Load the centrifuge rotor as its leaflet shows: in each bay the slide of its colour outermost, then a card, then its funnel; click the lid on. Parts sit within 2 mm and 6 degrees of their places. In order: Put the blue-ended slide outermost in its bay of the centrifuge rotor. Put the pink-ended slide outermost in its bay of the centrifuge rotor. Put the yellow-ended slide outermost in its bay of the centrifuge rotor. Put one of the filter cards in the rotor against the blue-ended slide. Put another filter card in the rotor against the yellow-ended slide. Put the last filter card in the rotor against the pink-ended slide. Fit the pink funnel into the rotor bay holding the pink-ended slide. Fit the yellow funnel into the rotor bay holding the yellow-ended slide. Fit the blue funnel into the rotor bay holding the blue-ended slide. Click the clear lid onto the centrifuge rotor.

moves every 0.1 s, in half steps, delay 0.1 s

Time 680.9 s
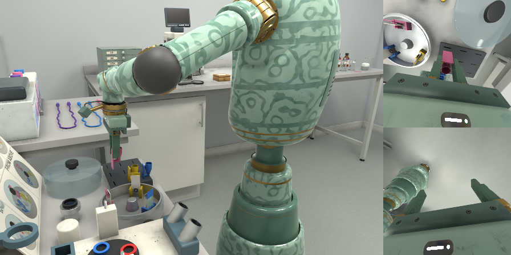C519 R585549646500600500541500591110e525506608 L442585448493600497457500590024e485514390

L522478412501494498500
L525496400501494498500
L526500398500494500500
L523508410500494500500
L518526428
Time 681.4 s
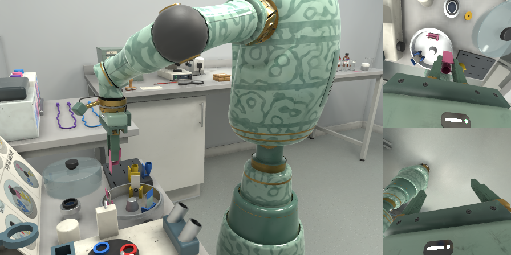C519 R585549646500600500540500591110e525506608 L448581423493600496453500588024e499496377

L512544453500498500500
L506552479
L502548494
L502540501
L502526501
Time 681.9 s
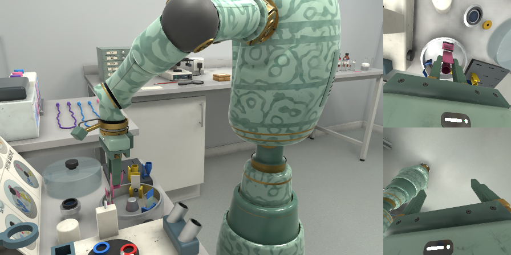C519 R585549646500600500541500591110e525506608 L451593415494600497452500587024e498499377

L500512500
L500502500
hold
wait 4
L500500500501500498500
L498504499500500496500
